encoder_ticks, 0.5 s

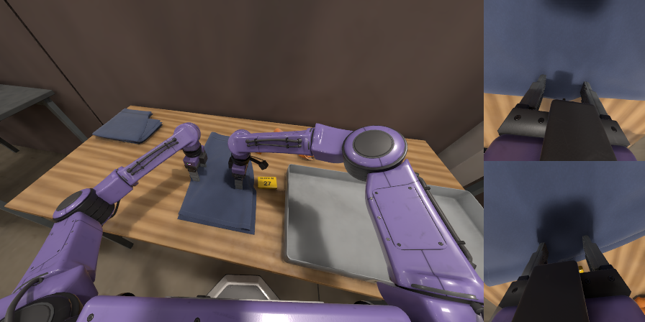R joints 106 5 58 77 -44 -77 4, 522 16 18, 0 0 -100, 98 -18 0, 70. L joints 63 38 117 88 -69 -122 -16, 556 200 17, 0 0 -100, -98 19 0, 70. Torso joints 671. Base. Camera 128 2 584, 66 2 -75, 3 -100 0
3257,2104,2709,2927,1551,1170,2099,70,2767,2484,3380,3046,1259,662,1865,70,671,0,0,2048

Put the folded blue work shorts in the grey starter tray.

3256,2103,2709,2925,1550,1172,2098,62,2764,2484,3380,3044,1254,666,1861,62,671,0,0,2048
